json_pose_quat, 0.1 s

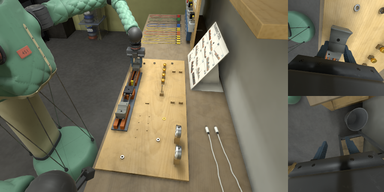R 674 -652 164, 0 0 -100, 100 0 0, 58. L 645 265 68, 0 -1 -100, 100 1 0, 46. Base. Camera 866 -743 720, -13 73 -67, 99 15 -3
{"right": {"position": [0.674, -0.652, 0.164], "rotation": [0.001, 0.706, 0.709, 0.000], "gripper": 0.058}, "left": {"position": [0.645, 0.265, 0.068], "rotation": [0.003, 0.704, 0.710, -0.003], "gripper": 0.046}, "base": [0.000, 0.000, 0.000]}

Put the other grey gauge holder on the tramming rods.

{"right": {"rotation": [0.002, 0.705, 0.709, 0.000]}, "left": {"position": [0.645, 0.261, 0.067], "rotation": [0.004, 0.704, 0.710, -0.002], "gripper": 0.033}}
